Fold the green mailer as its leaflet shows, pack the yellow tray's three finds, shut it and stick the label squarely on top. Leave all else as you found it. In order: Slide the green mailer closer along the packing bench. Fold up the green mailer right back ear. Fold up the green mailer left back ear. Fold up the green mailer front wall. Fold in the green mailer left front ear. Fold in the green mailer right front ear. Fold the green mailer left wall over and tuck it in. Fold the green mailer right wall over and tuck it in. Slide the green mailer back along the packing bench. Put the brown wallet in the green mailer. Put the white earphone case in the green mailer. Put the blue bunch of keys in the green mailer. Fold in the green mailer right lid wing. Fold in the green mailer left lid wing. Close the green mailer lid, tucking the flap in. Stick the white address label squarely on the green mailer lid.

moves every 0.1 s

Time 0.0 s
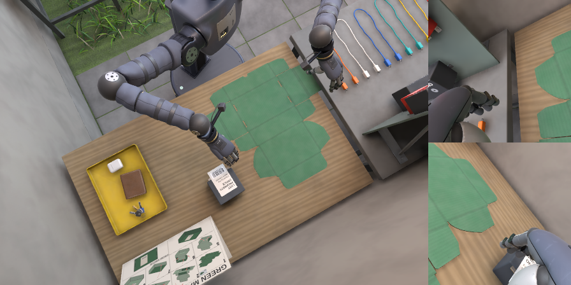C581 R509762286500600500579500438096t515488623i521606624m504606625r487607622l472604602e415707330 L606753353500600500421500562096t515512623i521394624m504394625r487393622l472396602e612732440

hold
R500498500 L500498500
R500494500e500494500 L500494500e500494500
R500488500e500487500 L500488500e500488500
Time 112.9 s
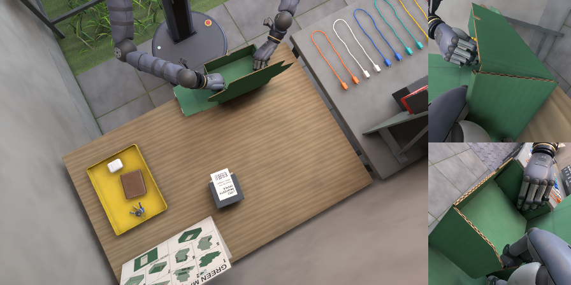C581 R501785356512598483589497545000t519541623i522554625m504551624r488550621l473550609e407754386 L554787379518579442589512544008t517463623i521441625m504439624r488438621l473438609e588728489

R502501498 L499520503
R502502497 L499524503
R502502497 L499524504
hold
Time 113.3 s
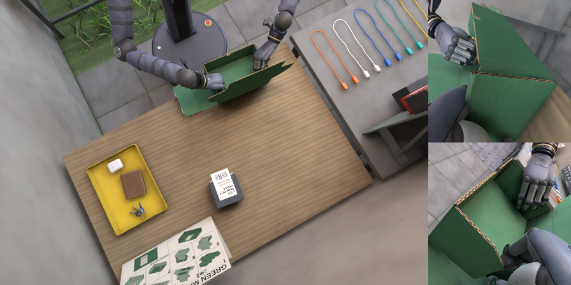C581 R500785356512598483589497545000t519541623i522554625m504551624r488549621l473550609e408754386 L554787379518580442589512545008t516463623i521441625m504440624r488438621l473438609e588729488

hold
Rt498519492i498488495r500499499 L499516504e499505506
Rt498521490i498486494m501494497r500498499 L499507503
Rt498520491i499487495m501495497 L498501503
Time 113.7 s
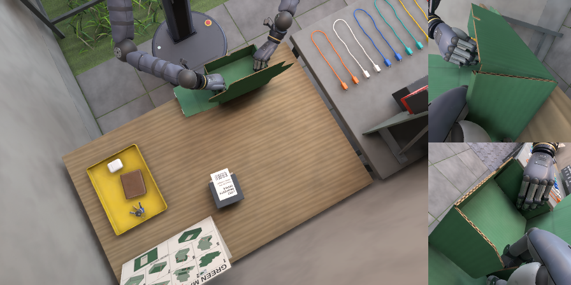C581 R501785356512598483589497545000t519541623i521554625m504552624r488549621l473550609e408754386 L554787379519580443589511545008t516463623i520441625m504440624r488438621l473438609e589727488

R501501499t498518492i499488495r500499500 L498496503
Rt498521490i499486494m500494497 L498496502
Rt499524488i498484493r500498499
Rt499521490i499486494 Lt502476489i500512495
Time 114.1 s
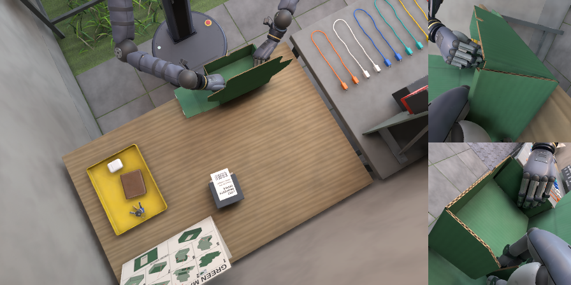C581 R501785355512598483589497545000t519541623i521554625m504552624r488549621l473550609e408754386 L554786380520578440589511544008t516463623i520441625m504440624r488438621l473438609e589727490

Rt498518492i499488495m500495498 Lt501482493i500509497m500503499r500501500
Rt499522490i499485494m500494497 Lt501477490i500511496m500504498
R500499500t499525488i498484493m500493497 Lt502474488i499512495r500502500
R500496500m501493496 L498502501t502473487i499513495m500505498
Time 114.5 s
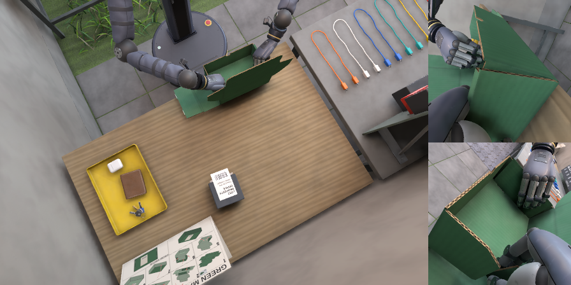C581 R501785356512598483589497546000t518542623i521554625m504552624r487549621l473550609e408754386 L554786380520577440589511544008t516463624i521441625m504440624r488438621l473438609e589727490

Rt499525487i499483492m501492496l500499500 L498505501
L498510501r500503499
L498514501
L498517501
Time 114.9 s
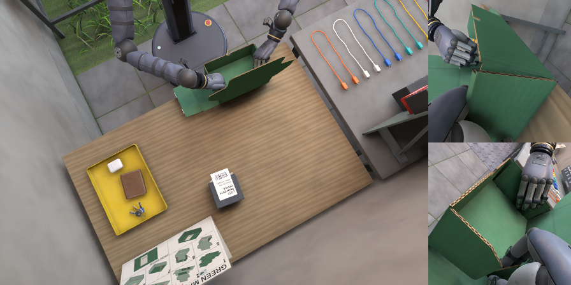C581 R501784356512598483589497546000t518542623i517554625m504552624r487549621l473549609e408753386 L554786380519578440589512544007t516463623i521441625m504440624r488439621l473438609e589727490

hold
L498516502
hold
hold
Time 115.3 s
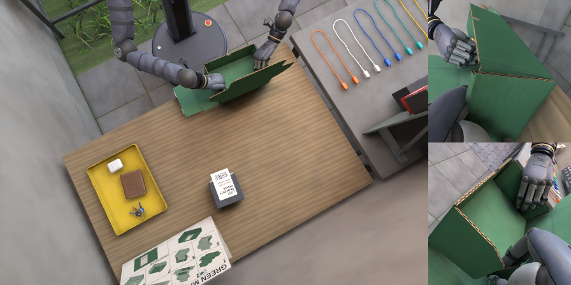C581 R501784356512598483589497546000t518542623i517554625m504552624r487549621l473549609e408753386 L554787379518579442589512544007t516463623i521441625m504440624r488439621l473438609e588728489

R501500497t499524488i503482492 L498520503
R502499496 L498524503
L498524503
hold
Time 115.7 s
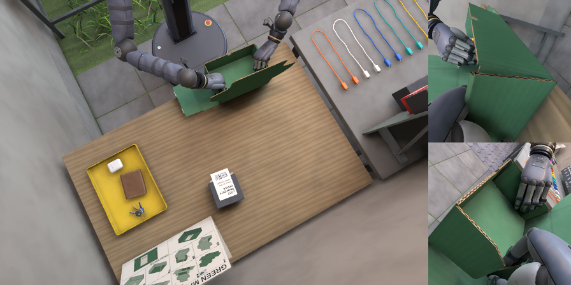C581 R501783356512598483589497546000t518542623i516554625m504552624r487550621l473549609e408753386 L554787379518579442589512545007t516463623i521441625m504440624r488439621l473438609e588728488

hold
L498515503
L498507503
L497501502
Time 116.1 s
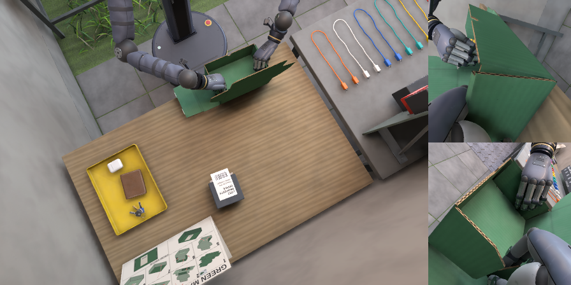C581 R501784355512598483589497546000t518542623i517554625m504552624r487550621l473549609e408753386 L554787380519580443589511545007t516463623i521441625m504440624r488439621l473438609e588728489

R500500498500501499500 L497496502
L497496502
Rt498524488i503481491
hold
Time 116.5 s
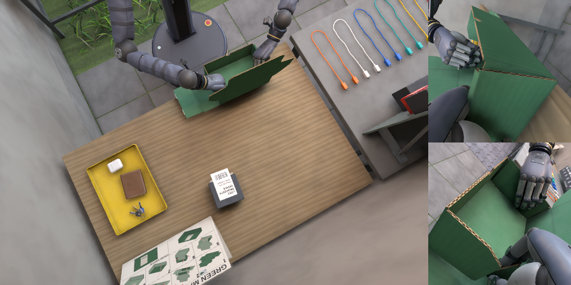C581 R501784355513598483589496546000t518542623i519554625m504552624r487549621l473549609e408753386 L554786380520578440589511544007t516463623i521441625m504440624r488439621l473438609e589727490

hold
Rt497524488i500483493r500499500
hold
R500504499i501482492m500491495
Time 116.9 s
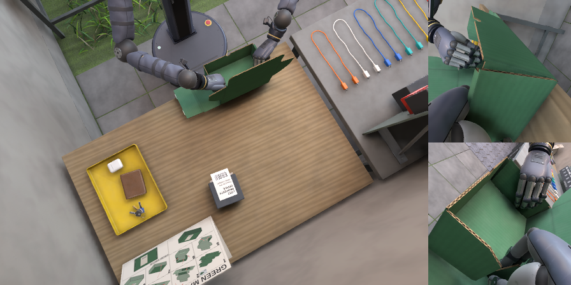C581 R501784355513598483589496545000t518542623i517554625m504552624r487550621l473549609e408753386 L554786380520577440589511544007t516463623i521441625m504440624r488439621l473438609e589727490

R500508499i503480491r501497499
R500509500i501482492
R500508500i497487494m502492496
R500507499i500483492
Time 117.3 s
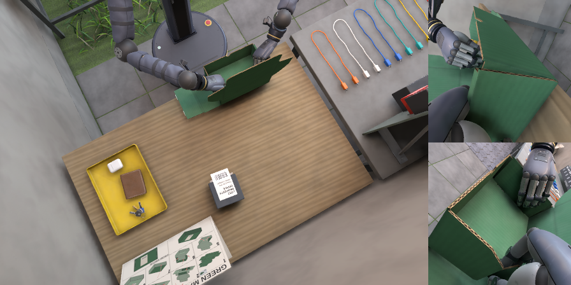C581 R501786355513598483589496545000t517542623i518554625m504552624r488550621l473549609e408754386 L554786380521578440589510544007t516463623i521442625m504440624r488439621l473438609e589727490

R500505499i502480491r500498499
Ri501481491
hold
Ri498487495
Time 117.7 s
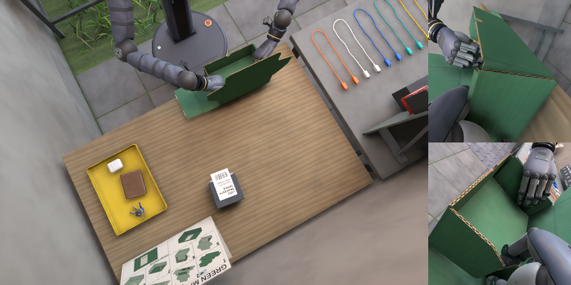C581 R501786355513598483589496545000t519541623i525553625m505551624r487549621l473549609e408754387 L554786380521578441589510544007t516463623i521442625m504440624r488439621l473438609e589727490

Ri496489496
Ll500501500
Rt497525488i497486494 L498503501496501501500
Ri498484493 L499506501495501501500e499505504
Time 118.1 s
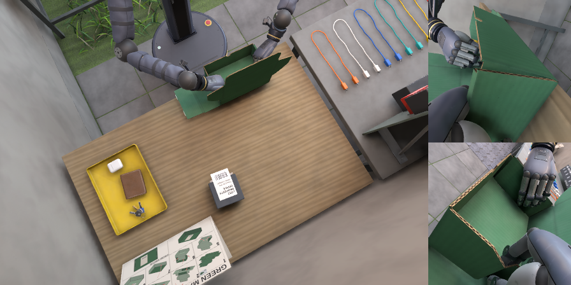C581 R501786355513598483589496545000t518542623i522554626m505552624r487550621l473549609e408754387 L554786380521577440589511545008t516464624i521442625m504440624r488439621l473438609e589727490

L499510501e499505503
L499514501
L499517501
Ri497486494 L499519501496502499500
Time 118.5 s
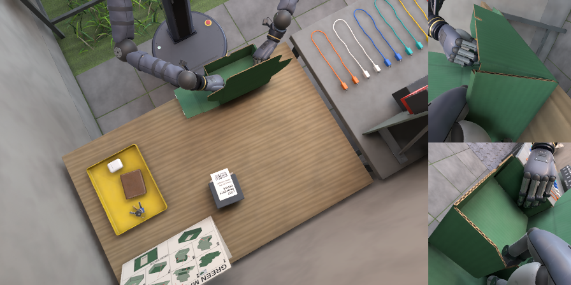C581 R501787355513598483589496545000t518541623i523554626m505552624r487550622l473549609e408754387 L554786379520578441588512546007t517463624i521442625m504440624r488439621l473438609e589727489

L499519502
Rt497522490i497487495
Rt496516493i498490496m499493497l500501500
Ri498489495
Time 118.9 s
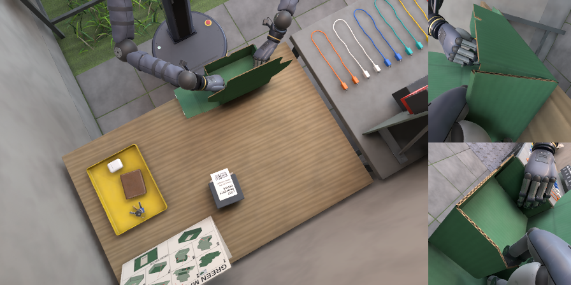C581 R501787355513598483589496545000t518541623i522554626m504552625r487550622l473549609e408754387 L554787379520579442588512546007t517463623i521442625m504440624r488439621l473438609e589727489

Rt497519491i498487494m500492496
Rt498522489i498485493
Rt499524489i499484493m501492495l500499500
Rt499525488i499483492m501491495
Ri499483493 L498518502
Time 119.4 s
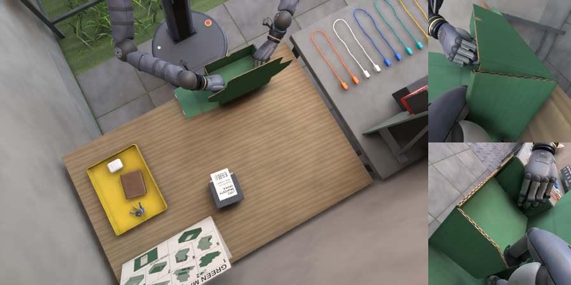C581 R501787355513598483589496545000t517542623i518554625m505552625r487550622l472549609e408754387 L554787379520579442588512546007t517463623i521442625m504440624r488439621l473438609e589727489

Rt498517492i500486494m500493496 L498521502493503498500
Rt498519492i501485494m499492496 L499524502
Rt497516493i498489495m499493496r500499500l500501500 L499526502493503497500
Rt497519492i498487495 L499529502
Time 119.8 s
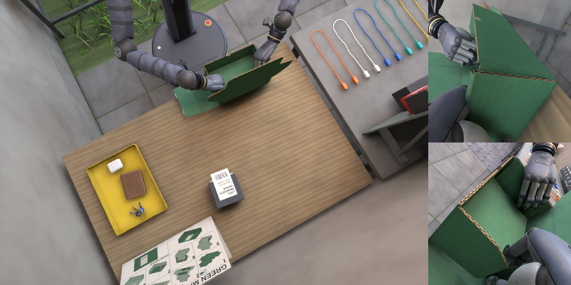C581 R501786356513598483589496545000t518541623i521554626m503552624r487550622l473549609e408754387 L554787379519579442588512545007t517464623i521442625m504440624r488439621l473438609e588728488

Rt497517493i499489496m501494497 L499530502
Ri499488495r501497499 L499532502
Rt498518492i499487494m501493496l500499500
Rt498517493i499488495 L504504497501500501500
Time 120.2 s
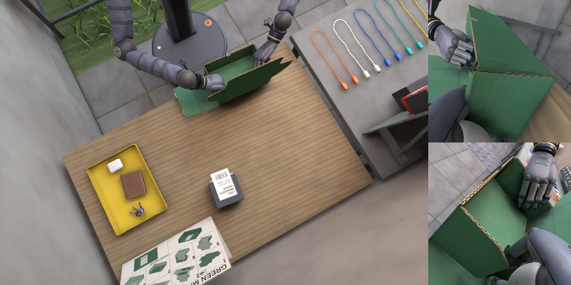C581 R500786356513598483589496545000t517541623i521554625m504552625r487550622l472549609e408754387 L554787379520579443590509543007t518463623i521441625m504440624r488440621l473439609e588727487

L504504497500500501500
Lt502473488i499515495m500507498
hold
hold
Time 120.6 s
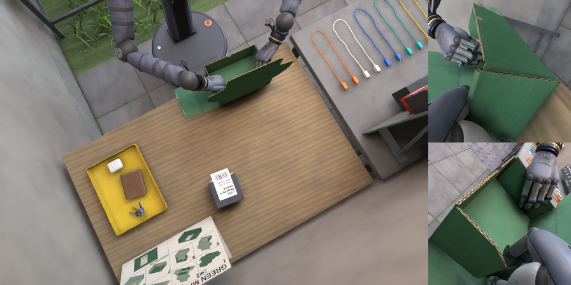C581 R501787355513598483589496545000t518541623i521554626m504552624r487549622l473549609e408755386 L555787378519580444589509544007t516463623i520442625m503440625r488439621l473438609e589727487

hold
L500505500498501500500
Rt498518492i499487495l500501500 L500505500505502499500
Rt498517493i499488495m501494497 L499504499512504499500
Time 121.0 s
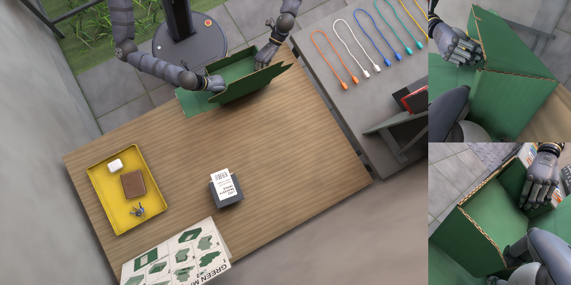C581 R501787355513598483589496545000t518541623i521554626m504552624r487549622l473549609e408754387 L555787378519584449590506543006t516462623i520442625m503440625r488439621l473439609e588726485

L499504498517503499500
L499505497521501500500
L499506498523500501500i500515493r500501500e492488467
L499507498522499501500
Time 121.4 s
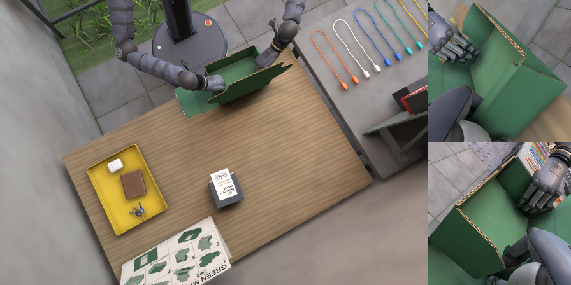C581 R501787355513598483589496545000t518541623i520554626m505552624r487549622l473550609e408754387 L555787378517594470591497541006t516462623i520441625m503441624r488441621l473439609e586722474

L500507499518499501500
L500507500512499501500
Rt499518492i500487495m500493496l500499500
Rt499521491i499485494m500492496 L500507501503500501500
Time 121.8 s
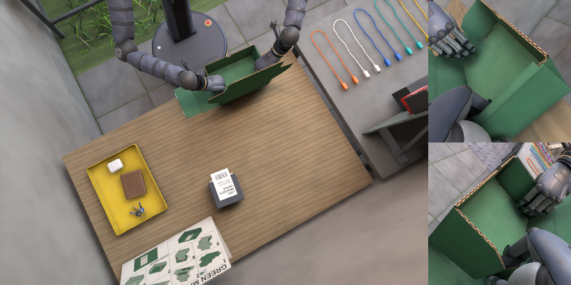C581 R501787355513598483589496545000t518541623i521554626m504552624r487549622l473549609e408754387 L555788378516598486591491541006t516462623i521442625m503441624r488441621l473439609e584720467

Rt499518492i499487495m500493496 L501507501501500504500
Rt499521490i499486494 L502506502498500508500
Rt498516493i500487495m500494497l500501500 L503506502497500510500
Rt499519491i499486494m500493496 L503506502496501511500
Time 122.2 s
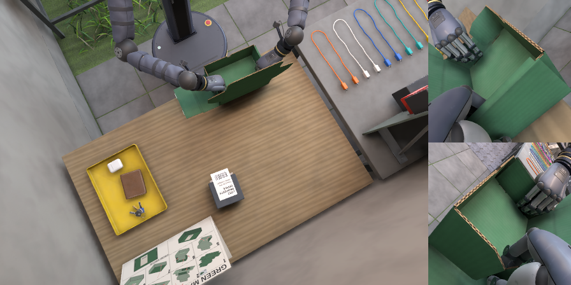C581 R501787355513598483589496545000t518541623i521554626m504552624r488549622l473549609e408754387 L555788378504598482591504541005t516461623i521441625m503441624r488440621l473439609e584723469

Rt499522490i499485494 L502506502496501511500
Rt498516493i499488495m501494497 L502505501497500510500
Rt498518492i499487494l500499500 L501504501499500507500
Rt499521491i498486494
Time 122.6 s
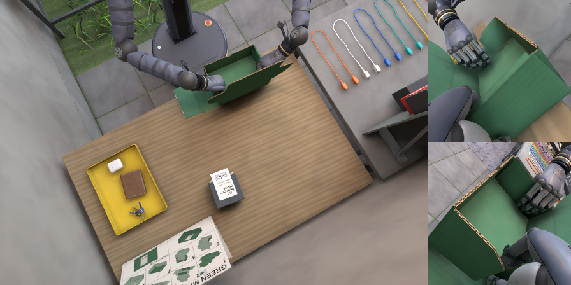C581 R501787355513598483589496545000t518541623i522554626m504551624r488549622l473549609e408754387 L555788378492597477590516540005t515460623i521441625m503440625r488439621l473438609e583728472

Rt499524489i498484493m501492496
Rt500525488i498483493r500498499
Ri499482492m501491495
Rt499521490m500492495 Lt504475488m501508496r500503499l500502499
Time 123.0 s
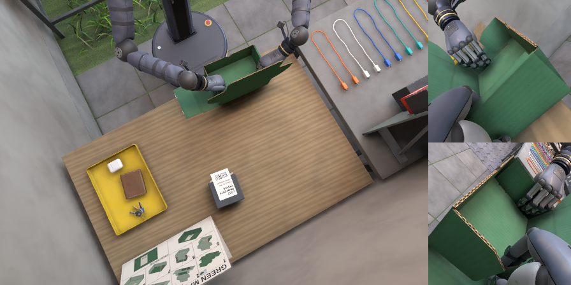C581 R501787355513598483589496545000t518542623i519555626m505552625r487548622l473549609e408754387 L555788378492597477590516540005t515460623i521441625m503440625r488439621l473438609e583728472

Rt500524488i500480491m500491495 L500504500501499499500
L498505500500499496500
Ri499482492 L497506500500499492500
Rt498525488i497484493m500492496 L497506500500498491500
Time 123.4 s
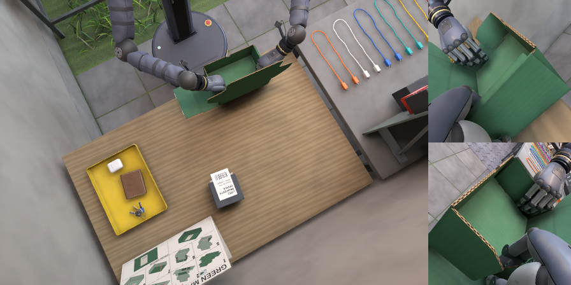C581 R501787355513598483589496545000t520542623i524554626m504551624r487548621l473549609e408754387 L554788378500597476591509541005t516460623i521441625m504440624r487439621l473438609e584727473

L498507500499498491500
L498508501491499492500e506497512
L499508503483499492500
L499508504479499493500
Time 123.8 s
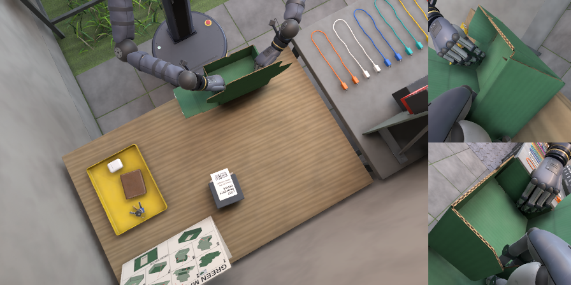C581 R501787355513598483589496545000t519542623i523555626m503550624r487548621l473549609e408755387 L554788378512591460591506541005t515460623i521441625m504440624r487439621l473439609e587725478

L499508504478498494500
L500508503478498496500
L500511503480499496500t503474488i499514495m500506498r501504499l500500501
L501516503486500497500
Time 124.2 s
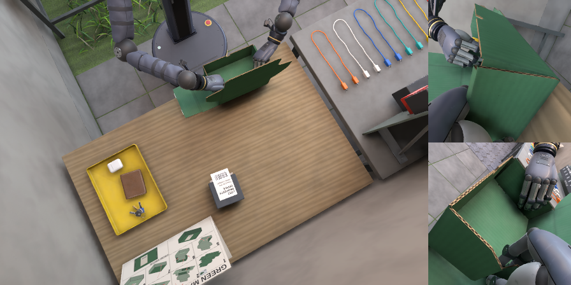C581 R501786355513598483589496545000t519542623i523555626m503550624r487548621l473549609e408754387 L554786378518578440589512543006t519463624i521443624m504441624r488440621l473438609e588728487

L502522503
L502526503l500503499
L501527504
R503503498 L500527505
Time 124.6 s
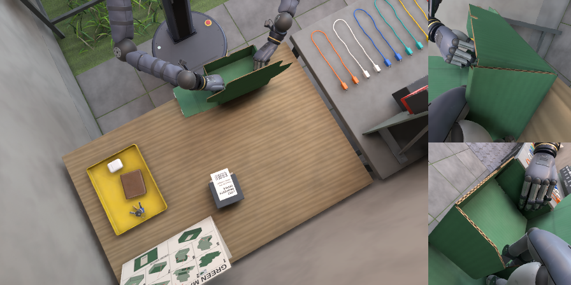C581 R500786355514598483589496545000t519542623i523554626m503551624r487548621l473549609e408754387 L554786377520577440591509541006t521462624i521443625m504441625r488440621l473439609e588728487

R504503498t497525487i497483492
hold
hold
hold
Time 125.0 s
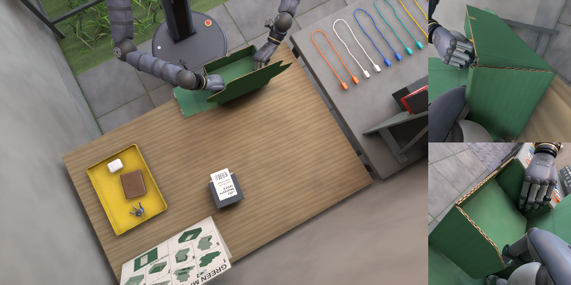C581 R500786355514598483589496545000t519542623i523554626m503551624r487548621l473549609e408754387 L554786377520577440591507540005t521462624i521442625m504441625r488440621l473440609e588727486

L498521506493499504500
L497514506
L497509506
R502503500 L497504505495501502500e500504510
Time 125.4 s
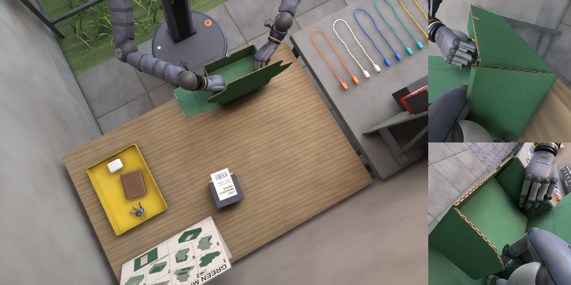C581 R501787355513598483589496545000t519542623i523554626m503551624r487548621l473549609e408755386 L555786378520579441590509543006t520462624i521443625m504441625r488440621l473439609e588727488

R499504501500503501500 L496505502509503500500
R498507501500505501500 L496506497524504499500
R498512501 L498507494532501501500
R498516500 L499509493533499502500
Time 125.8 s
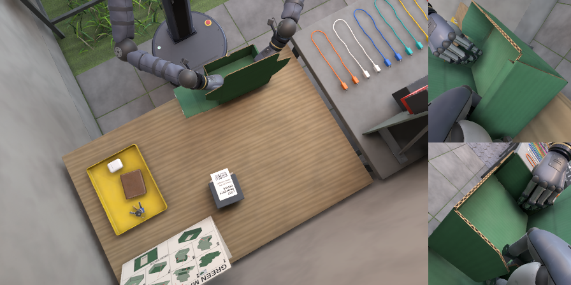C581 R501788356512598482591496542000t519541623i523554626m503550624r487548621l473549609e407755388 L554788378518594473591495542005t517462624i521442625m504441624r488441621l473440609e587723476

R498516499 L499509496523499502500t503473487i499515494
R498519499t500526487m502495497r501496498 L499509498512500502500
hold
Lt505472486
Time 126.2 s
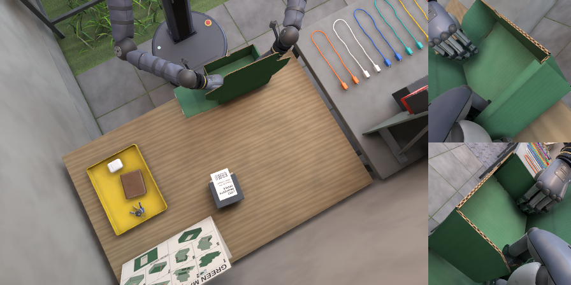C581 R501788356514597482591495541000t519541623i523553625m505551624r487547621l473549609e407756388 L554788378516598487591491541005t516462624i520442625m504442624r488442621l473440609e583721466

hold
R498519499 L499508499
Lt506472486m501504498r499501500
L501508501501499502500
L502507503500499504500
L504507503499499507500
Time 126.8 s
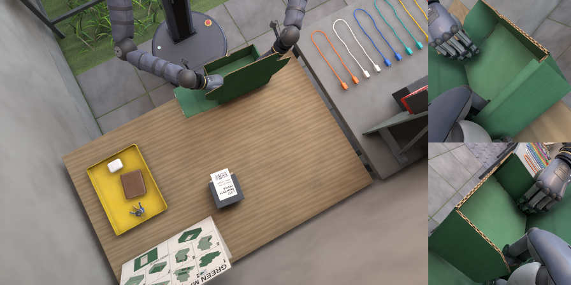C581 R501788356514597482591495541000t519541623i523553625m505551624r487547621l473549609e407756388 L554788379513598485591494542005t517461623i520442625m504441624r487441621l473440609e584722468

L505507503498500509500t507473487r501502499
L505506503497500511500
L505506503497500511500e501509510
L505506503498500509500t508475488i500517493
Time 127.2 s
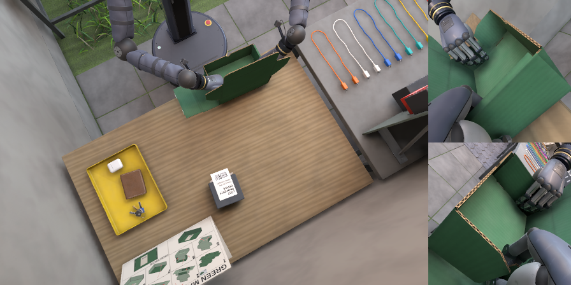C581 R502788356514598483591495541000t519541623i523553625m505551624r487547621l473549609e407756388 L555788379499598479591510541005t517460623i520441625m504440624r488439622l473439609e584726472

L504506502498500507500
L503505501
hold
Lt509477489m500507497r500505498l499503499
hold
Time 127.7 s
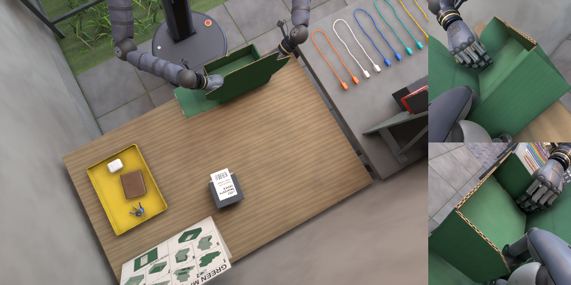C581 R502788356514597483591494542000t519541623i523553625m505551624r487548621l473549609e407756388 L555788379493597476590516540004t517459622i520441625m504440625r488439622l473438609e584728473

hold
L503505502502499499500
L503505503503498497500
L504505503504498496500
L505506502504498495500
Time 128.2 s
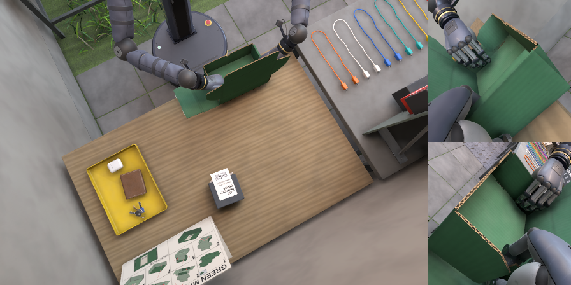C581 R502788356514597483591494542000t519541623i523554625m505551624r487548621l473549609e407756388 L555788380497598478590512541004t518458622i520440625m504440625r487439622l472438609e584727473

L505506502503499495500t509478489i500519492
L505506502502499496500
hold
hold
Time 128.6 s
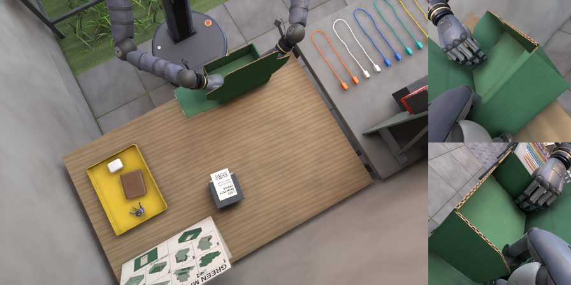C581 R502788356514597483591494542000t519541623i523554625m505551624r487548621l473549609e407756388 L555788380502598479591507541004t519458622i520440625m504440625r487439621l472439609e585725473

L506506502501499499500
hold
Lt509479490
hold
L505506502500498499500
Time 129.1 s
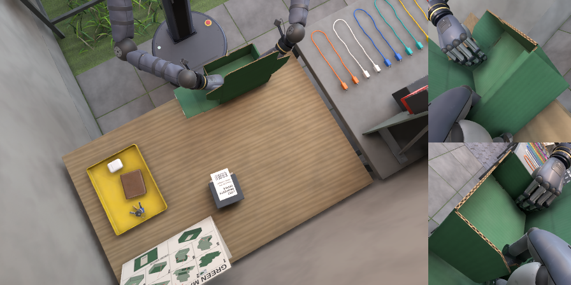C581 R502788356514597483591494542000t519541623i523554625m505551624r487548621l473549609e407756388 L555788380502598479591507541004t520458622i520440625m504440624r487440621l472439609e585725473

L504507504491497497500
L504507506482496494500
L503507506477496493500
L503507504476496492500e507504533
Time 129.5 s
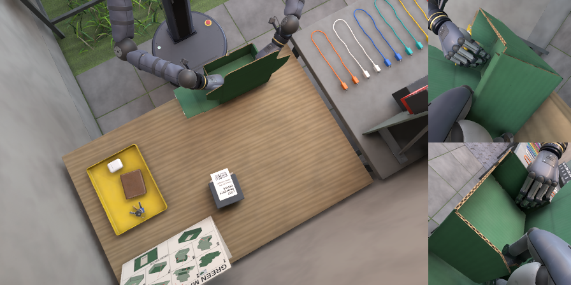C581 R502788356514597483591494542000t519541623i523554625m505551624r487548621l473549609e407756388 L555788381511588454590511543004t521459623i520441625m504440625r487439622l471438609e587727483

L503508503478496492500e504505527
L503511503481497493500t497475488i500515494r501504499l501502500
L504516503486499496500
L504520503490501498500
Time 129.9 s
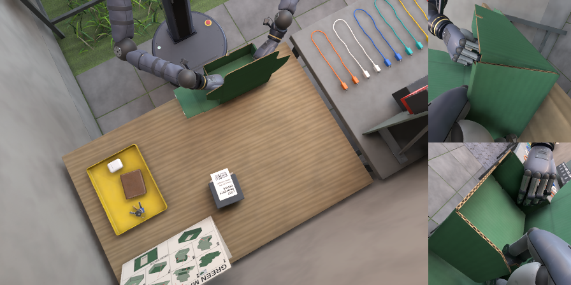C581 R502788356514597482591494542000t519541623i523554625m505552624r487549621l473549609e407756388 L555786380520577439589512544005t524462624i522443625m504441624r488439622l472438609e589728489

hold
hold
hold
hold
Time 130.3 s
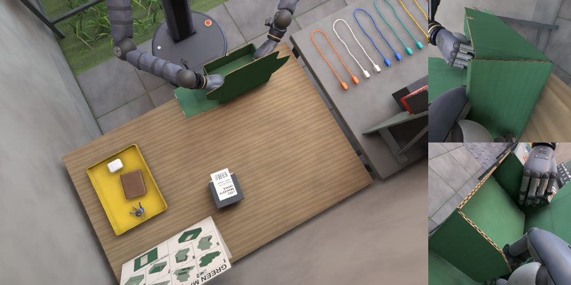C581 R501788356515597482591494542000t519542623i523555626m505552624r487549622l473549609e407756388 L555785379524573436592505540004t524460623i522442625m504441624r488440622l473439609e589726489

R499512498 L501525506497496510500
R500506499
R501501498500501503500
R502498497
